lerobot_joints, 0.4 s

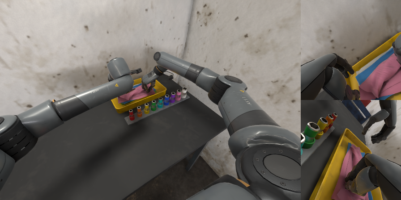R joints 65 54 -55 62 112 -68 -74, 697 -253 835, 17 0 -98, 11 99 2, 0, tips 17 38 124, 24 51 125, 6 50 126, -13 48 121. L joints 80 21 -72 79 37 -81 86, 685 -79 915, 13 0 -99, -98 -16 -13, 42, tips 17 -18 123, 26 -76 124, 6 -76 124, -15 -77 121. Torso joints 549. Base. Camera 127 -32 1310, 68 -28 -68, -38 -92 0
{"right_j1.pos": 64.5, "right_j2.pos": 53.7, "right_j3.pos": -55.2, "right_j4.pos": 62.2, "right_j5.pos": 112.1, "right_j6.pos": -67.8, "right_j7.pos": -74.4, "right_grip.pos": 0, "right_thumb_x.pos": 16.6, "right_thumb_y.pos": 38.0, "right_thumb_z.pos": 123.9, "right_index_x.pos": 23.8, "right_index_y.pos": 50.7, "right_index_z.pos": 125.0, "right_middle_x.pos": 5.6, "right_middle_y.pos": 50.2, "right_middle_z.pos": 126.2, "right_ring_x.pos": -12.6, "right_ring_y.pos": 47.8, "right_ring_z.pos": 121.4, "left_j1.pos": 79.7, "left_j2.pos": 21.2, "left_j3.pos": -71.9, "left_j4.pos": 78.6, "left_j5.pos": 37.4, "left_j6.pos": -81.5, "left_j7.pos": 85.8, "left_grip.pos": 44, "left_thumb_x.pos": 16.6, "left_thumb_y.pos": -17.7, "left_thumb_z.pos": 123.3, "left_index_x.pos": 26.2, "left_index_y.pos": -75.8, "left_index_z.pos": 124.5, "left_middle_x.pos": 5.6, "left_middle_y.pos": -76.2, "left_middle_z.pos": 124.3, "left_ring_x.pos": -15.2, "left_ring_y.pos": -76.5, "left_ring_z.pos": 121.3, "t1.pos": 548.8, "forward.pos": 0.0, "left.pos": 0.0, "turn_left.pos": 0.0}

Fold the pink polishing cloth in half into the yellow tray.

{"right_j1.pos": 63.4, "right_j2.pos": 55.3, "right_j3.pos": -54.9, "right_j4.pos": 64.6, "right_j5.pos": 112.3, "right_j6.pos": -67.4, "right_j7.pos": -73.9, "right_grip.pos": 0, "right_thumb_x.pos": 21.4, "right_thumb_y.pos": 73.1, "right_thumb_z.pos": 106.3, "right_index_x.pos": 21.7, "right_index_y.pos": 28.6, "right_index_z.pos": 114.3, "right_middle_x.pos": 5.6, "right_middle_y.pos": 36.6, "right_middle_z.pos": 118.6, "right_ring_x.pos": -13.1, "right_ring_y.pos": 47.7, "right_ring_z.pos": 121.4, "left_j1.pos": 78.8, "left_j2.pos": 14.6, "left_j3.pos": -74.7, "left_j4.pos": 67.3, "left_j5.pos": 35.2, "left_j6.pos": -74.9, "left_j7.pos": 85.8, "left_grip.pos": 44, "left_thumb_x.pos": 16.4, "left_thumb_y.pos": -17.3, "left_thumb_z.pos": 123.3, "left_index_x.pos": 26.0, "left_index_y.pos": -76.0, "left_index_z.pos": 124.4, "left_middle_x.pos": 5.6, "left_middle_y.pos": -76.5, "left_middle_z.pos": 124.2, "left_ring_x.pos": -15.6, "left_ring_y.pos": -76.3, "left_ring_z.pos": 121.3, "t1.pos": 548.9, "forward.pos": 0.0, "left.pos": 0.0, "turn_left.pos": 0.0}
